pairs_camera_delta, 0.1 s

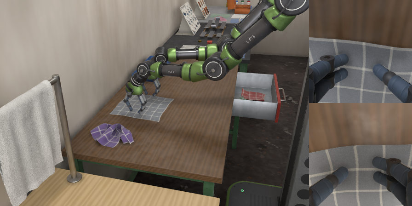R -23 -60 1709, 3 89 45, 93 13 -33, 34, tips 0 -26 146, 12 25 147, -12 25 146. L -96 30 1534, 3 89 45, -94 -13 32, 34, tips 0 26 146, 12 -25 147, -12 -25 147. Base. Camera 1585, -3 -89 -45

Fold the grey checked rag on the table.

R: position x=+1 y=+16 z=+8 rotation rx=+0.0 ry=-0.1 rz=+0.2 grip=+1 thumb thumb_x=+0 thumb_y=+0 thumb_z=+0 index index_x=+0 index_y=+0 index_z=+0 middle middle_x=+0 middle_y=+0 middle_z=+0 | L: position x=+0 y=+16 z=+7 rotation rx=+0.1 ry=-0.1 rz=+0.2 grip=+1 thumb thumb_x=+0 thumb_y=+0 thumb_z=+0 index index_x=+0 index_y=+0 index_z=+0 middle middle_x=+0 middle_y=+0 middle_z=+0 | base forward=+0 left=+0 turn_left=+0.0
